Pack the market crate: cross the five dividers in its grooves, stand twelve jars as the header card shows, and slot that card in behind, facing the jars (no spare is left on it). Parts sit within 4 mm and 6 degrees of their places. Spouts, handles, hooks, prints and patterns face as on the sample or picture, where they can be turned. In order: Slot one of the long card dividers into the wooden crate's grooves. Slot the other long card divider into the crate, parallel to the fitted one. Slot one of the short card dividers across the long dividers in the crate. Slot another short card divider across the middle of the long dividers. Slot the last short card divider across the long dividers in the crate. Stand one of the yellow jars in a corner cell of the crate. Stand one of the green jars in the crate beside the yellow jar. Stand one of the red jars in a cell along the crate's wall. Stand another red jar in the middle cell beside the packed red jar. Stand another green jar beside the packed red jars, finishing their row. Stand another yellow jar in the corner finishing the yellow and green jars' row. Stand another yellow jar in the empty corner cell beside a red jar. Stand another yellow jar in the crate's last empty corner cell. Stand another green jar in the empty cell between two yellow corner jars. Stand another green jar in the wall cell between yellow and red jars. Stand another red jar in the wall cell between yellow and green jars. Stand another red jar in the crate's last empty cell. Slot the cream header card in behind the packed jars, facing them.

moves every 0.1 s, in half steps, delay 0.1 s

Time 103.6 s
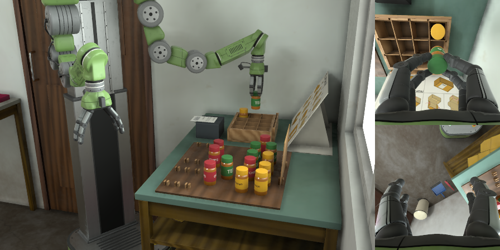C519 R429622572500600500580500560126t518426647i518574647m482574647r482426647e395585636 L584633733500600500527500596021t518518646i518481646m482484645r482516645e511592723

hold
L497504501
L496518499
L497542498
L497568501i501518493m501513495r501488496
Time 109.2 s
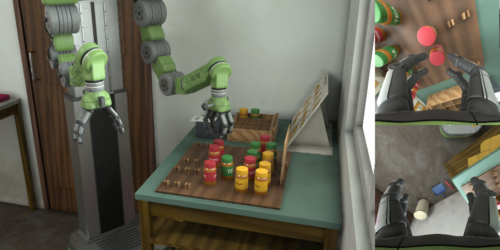C519 R429622572500600500580500560126t518426647i518574647m482574647r482426647e394585636 L532645632500600500430500572040t519528647i518472646m482472647r482528647e486609688

L501498503
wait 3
L501512503
L501528503
L501540503
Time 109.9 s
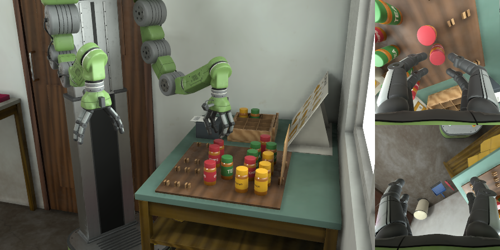C519 R429622572500600500580500560126t518426647i518574647m482574647r482426647e394585636 L532646632500600500430500572040t519528647i518472646m482472647r482528647e486609688

L499540502t500496500i500502501m500503500r500497500
L499532502t500491500i500508501m500509500r500492500
L499520502t500487500i500512500m500512500r500488500
L498510503t500494500i500512500m500511500r500489500
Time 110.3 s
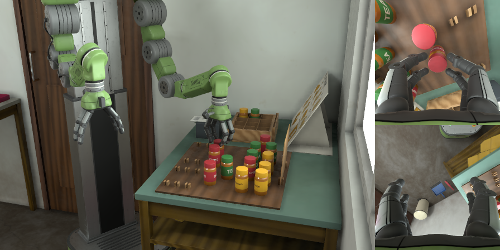C519 R429622572500600500580500561126t518426647i518574647m482574647r482426647e394585636 L532654632500600500430499572034t519524647i518474647m482475647r482525647e485612689

L498504503t500499500i500506500m500505500r500495500
Lt500496498i500504498m500504498r500497498
Lt500489496i500511495m500511495r500489495
Lt500485494i500518492m500519492r500482492
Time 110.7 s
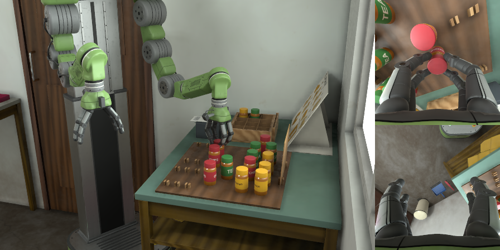C519 R428622572500600500580500560126t518426647i518574647m482574647r482426647e394585636 L532655632500600500430500572021t519518647i518481647m482481647r482519647e485612690

Lt500485494i500520492m500520492r500480492
hold
Lr500482493
L499498502
L499486502
L499468502
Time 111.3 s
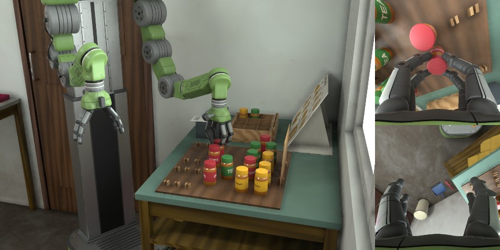C519 R429622572500600500580500560126t518426647i518574647m482574647r482426647e394585636 L532655632500600500430500572017t519516646i518482646m482482646r482517646e485612690

L502442501
L506426506500502500500
L521424523500510500500
L536434543500520500500
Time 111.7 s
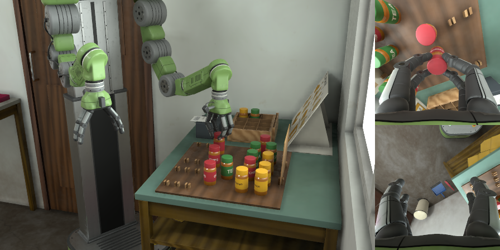C519 R429622572500600500580500560126t518426647i518574647m482574647r482426647e394585636 L533643633500600500431500573017t519516646i518482646m482482646r482517646e487607689

L550450565500528500500
L564464577500532500500
L570476583500534500500
L572484584501534498500
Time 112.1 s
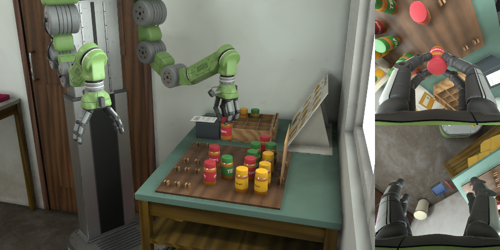C519 R428622572500600500580500561126t518426647i518574647m482574647r482426647e394585636 L542635644500600500445500583017t519516646i518482646m482482646r482517646e489600693

L572492584501532498500
L572494584501532498500
L570496585500534500500
L569496584501534498500
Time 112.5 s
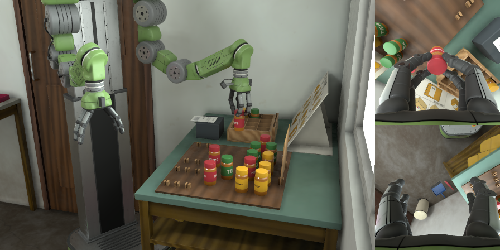C519 R429622572500600500580500560126t518426647i518574647m482574647r482426647e394585636 L557633662500600500466500594017t519516646i518482646m482482646r482517646e495597698

L570496585501532498500
L570498583501532498500
L572498584501534498500
L570498583501534498500
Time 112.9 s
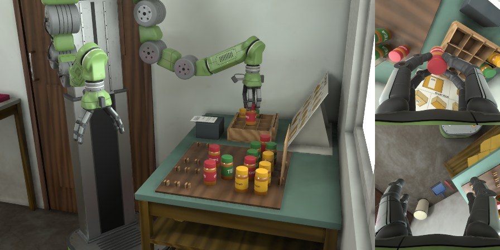C519 R429622572500600500580500560126t518426647i518574647m482574647r482426647e394585636 L574633682499600500492500600017t519516646i518482646m482482646r482517646e505593705

L567496580499532497500
L561496574499532497500
L546496557501532498500
L526496537501530498500
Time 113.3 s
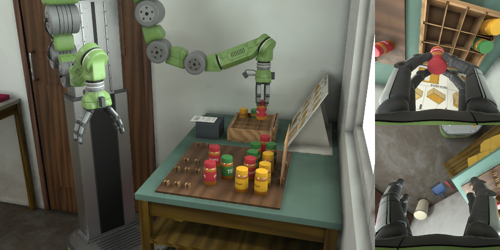C519 R429622572500600500580500561126t518426647i518574647m482574647r482426647e394585636 L587633698500600500516500599017t519516646i518482646m482482646r482517646e514588710

L511496517501520498500
hold
hold
hold
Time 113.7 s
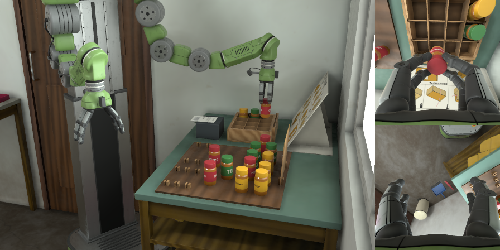C519 R429622572500600500580500561126t518426647i518574647m482574647r482426647e394585636 L590633701500600500528500596017t519516646i518482646m482482646r482517646e515587711

Lt499487495i501520492m501520492r501482493
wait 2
L496496499
L494496498
hold
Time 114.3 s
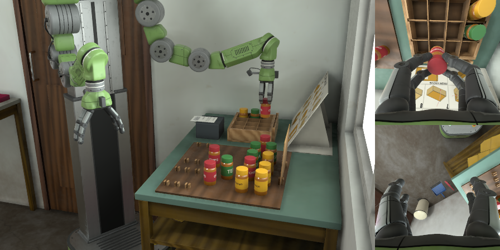C519 R429622572500600500580500561126t518426647i518574647m482574647r482426647e394585636 L590633701500600501527499596017t519516646i518482646m482482646r482517646e515588710

hold
hold
L497512501
L499530502
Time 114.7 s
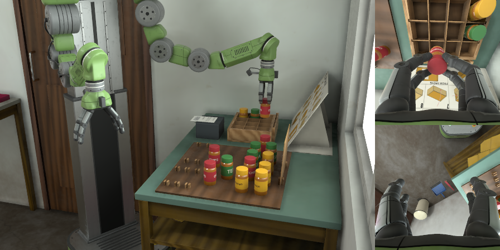C519 R429622572500600500580500560126t518426647i518574647m482574647r482426647e394585636 L590633701500600501527499596017t519516646i518482646m482482646r482517646e515588710

L497556501
L497574501
L497576501
L498562499i501520492m501519492r501482493
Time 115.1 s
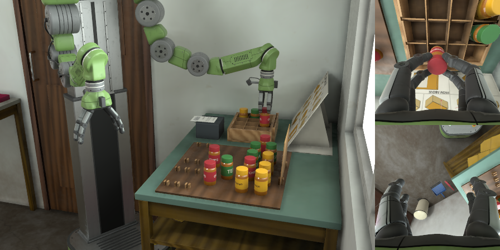C519 R429622572500600500580500560126t518426647i518574647m482574647r482426647e394585636 L590646701500600501527500596017t519516646i518482646m482482646r482517646e514592710

L497544501
L497526501
L497512501
L497506501t499490496i501515494m501515495r501486495
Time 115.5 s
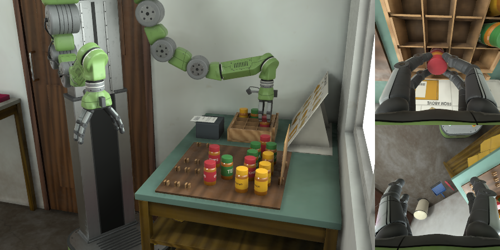C519 R429622572500600500580500561126t518426647i518574647m482574647r482426647e394585636 L590655701500600500527500596017t519516646i518482646m482482646r482517646e514596711

Lt500496499i500505499m500505499r500495499
L496498502t500501500i500499500m500499500r500501500
Lt500501500i500499500m500499500r500501500
L497500501t500502500i500499500m500499500r500502500
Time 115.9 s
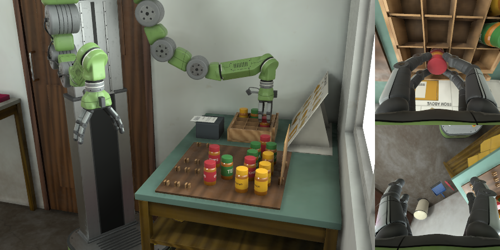C519 R429622572500600500580500560126t518426647i518574647m482574647r482426647e394585636 L590655701500600501527499596021t519517647i518481647m482481647r482518646e513596711

Lt500502500i500498500m500498500r500502500
Lt500507500i500494500m500494500r500506500
Lt499511500i500490500m500490500r500511500
L497498501t499509500m500490500r500508500
Lt499504500i500496500m500496500r500504500
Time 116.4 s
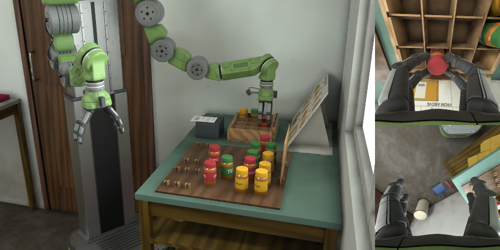C519 R429622572500600500580500560126t518426647i518574647m482574647r482426647e394585636 L590655701500600501527499596033t519524647i518475647m482476647r482524646e513596711

L497494501
L497482501t500499500i500501500
L497468501m500501500
L495456497
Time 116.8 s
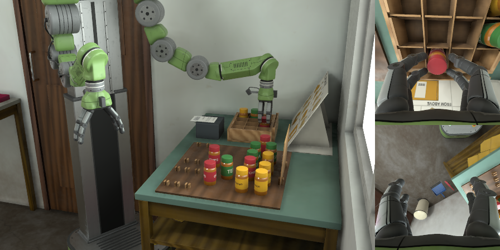C519 R429622572500600500580500560126t518426647i518574647m482574647r482426647e394585636 L590654701500600500527500596041t518528647i518471647m482471647r482528646e513596711

L489452491
L474462471
L456478447
L440492428
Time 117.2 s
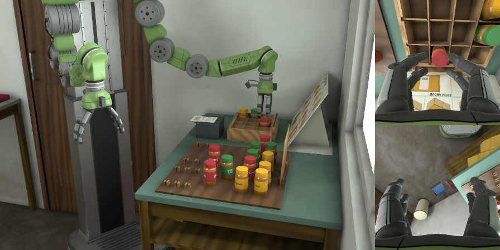C519 R429622572500600500580500561126t518426647i518574647m482574647r482426647e394585636 L588646698501600500527499596040t518528647i518472647m482472647r482528646e512595710

L433496417
L430498415
L430498415
L430498415
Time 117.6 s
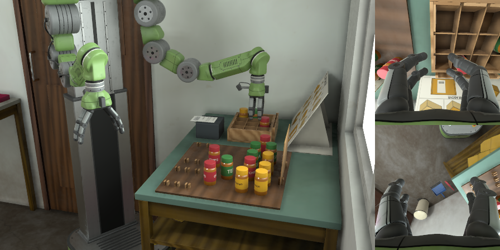C519 R429622572500600500580500560126t518426647i518574647m482574647r482426647e394585636 L575645682501600501527499596040t518528647i518472647m482472647r482528646e503598704

L430498415
L431500416
L431500416
L430500415
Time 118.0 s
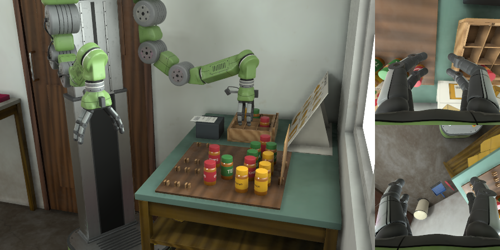C519 R429622572500600500580500561126t518426647i518574647m482574647r482426647e394585636 L561645664501600501527499596040t518528647i518472647m482472647r482528646e495601699

L431498416
L431498416
L430498415
L430498415
